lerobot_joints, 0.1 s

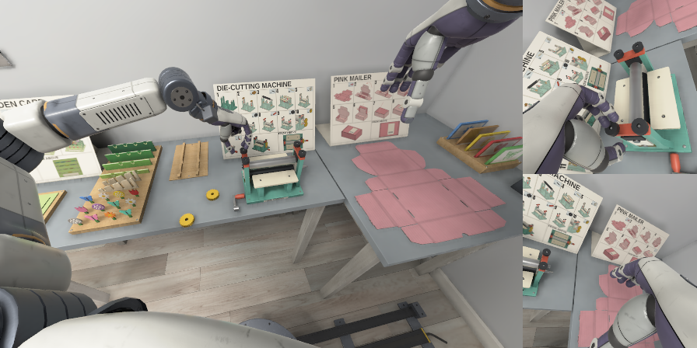R joints 123 42 -80 109 -90 98 -113, 480 -137 405, 0 0 -100, 100 0 0, 96, tips 15 -12 123, 21 106 124, 4 106 125, -13 107 122, -28 104 102. L joints 98 60 -90 110 92 -56 12, 544 188 194, 0 -7 -100, -76 65 -4, 28, tips 15 -25 124, 24 -69 125, 7 -69 125, -10 -40 66, -21 -40 59. Torso joints 628. Base. Camera 128 19 540, 67 16 -72, 23 -97 0
{"right_j1.pos": 123.1, "right_j2.pos": 41.7, "right_j3.pos": -79.6, "right_j4.pos": 109.2, "right_j5.pos": -90.1, "right_j6.pos": 98.3, "right_j7.pos": -112.8, "right_grip.pos": 100, "right_thumb_x.pos": 14.9, "right_thumb_y.pos": -12.0, "right_thumb_z.pos": 123.1, "right_index_x.pos": 21.1, "right_index_y.pos": 105.6, "right_index_z.pos": 124.2, "right_middle_x.pos": 3.9, "right_middle_y.pos": 106.3, "right_middle_z.pos": 125.3, "right_ring_x.pos": -12.5, "right_ring_y.pos": 106.7, "right_ring_z.pos": 121.6, "right_little_x.pos": -28.1, "right_little_y.pos": 104.4, "right_little_z.pos": 102.2, "left_j1.pos": 97.7, "left_j2.pos": 60.4, "left_j3.pos": -90.0, "left_j4.pos": 109.9, "left_j5.pos": 91.5, "left_j6.pos": -55.7, "left_j7.pos": 11.7, "left_grip.pos": 30, "left_thumb_x.pos": 15.2, "left_thumb_y.pos": -25.2, "left_thumb_z.pos": 124.0, "left_index_x.pos": 24.0, "left_index_y.pos": -68.6, "left_index_z.pos": 125.2, "left_middle_x.pos": 6.6, "left_middle_y.pos": -68.7, "left_middle_z.pos": 124.8, "left_ring_x.pos": -9.8, "left_ring_y.pos": -40.3, "left_ring_z.pos": 66.1, "left_little_x.pos": -21.2, "left_little_y.pos": -39.6, "left_little_z.pos": 59.0, "t1.pos": 628.4, "forward.pos": 0.0, "left.pos": 0.0, "turn_left.pos": 0.0}

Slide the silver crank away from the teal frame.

{"right_j1.pos": 123.2, "right_j2.pos": 41.7, "right_j3.pos": -79.6, "right_j4.pos": 109.2, "right_j5.pos": -90.1, "right_j6.pos": 98.4, "right_j7.pos": -112.8, "right_grip.pos": 100, "right_thumb_x.pos": 14.9, "right_thumb_y.pos": -12.0, "right_thumb_z.pos": 123.1, "right_index_x.pos": 21.1, "right_index_y.pos": 105.6, "right_index_z.pos": 124.3, "right_middle_x.pos": 3.9, "right_middle_y.pos": 106.3, "right_middle_z.pos": 125.3, "right_ring_x.pos": -12.6, "right_ring_y.pos": 106.7, "right_ring_z.pos": 121.6, "right_little_x.pos": -28.1, "right_little_y.pos": 104.3, "right_little_z.pos": 102.2, "left_j1.pos": 100.2, "left_j2.pos": 62.6, "left_j3.pos": -92.4, "left_j4.pos": 118.3, "left_j5.pos": 77.8, "left_j6.pos": -58.1, "left_j7.pos": 39.8, "left_grip.pos": 30, "left_thumb_x.pos": 15.4, "left_thumb_y.pos": -24.9, "left_thumb_z.pos": 124.0, "left_index_x.pos": 24.0, "left_index_y.pos": -69.2, "left_index_z.pos": 125.2, "left_middle_x.pos": 6.6, "left_middle_y.pos": -68.6, "left_middle_z.pos": 124.8, "left_ring_x.pos": -9.9, "left_ring_y.pos": -40.6, "left_ring_z.pos": 65.3, "left_little_x.pos": -20.9, "left_little_y.pos": -39.6, "left_little_z.pos": 59.0, "t1.pos": 628.1, "forward.pos": -0.1, "left.pos": 0.0, "turn_left.pos": 0.0}
